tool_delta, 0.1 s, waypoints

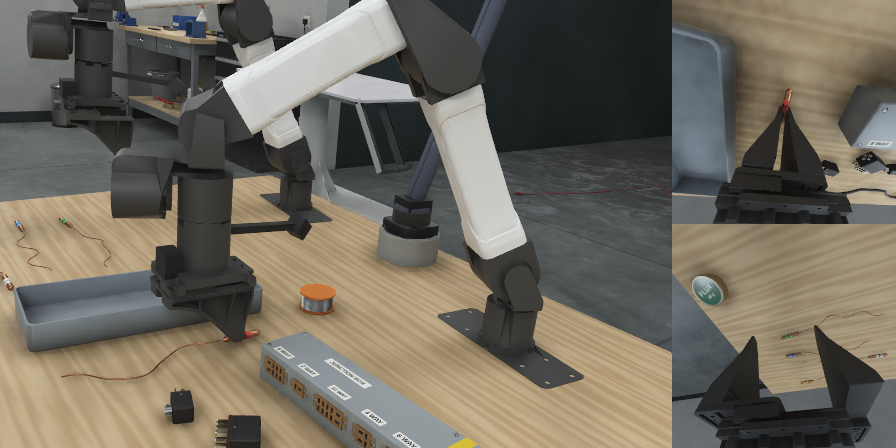R -343 259 1114, -6 100 3, 50 5 -86, 75. L -86 371 713, 0 100 0, 55 0 -83, 7. Camera 387, 3 31 95, 100 -8 0

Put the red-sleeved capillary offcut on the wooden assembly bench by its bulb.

R500500500 L500500503500500500493
